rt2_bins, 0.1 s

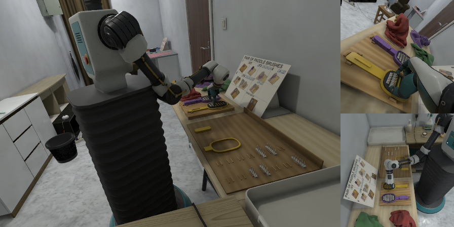R 524 -95 62, 1 1 -100, 43 90 1, 26, tips 15 19 124, 15 74 125, 6 45 62, -10 42 56, -22 42 51. Base. Camera -270 -858 525, 48 77 -42, 80 -58 -14

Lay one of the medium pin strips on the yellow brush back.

0 128 128 127 128 128 128 226 128 128 128 128 128 128 128 128 128 128 128 128 128 128 128 128 128 128
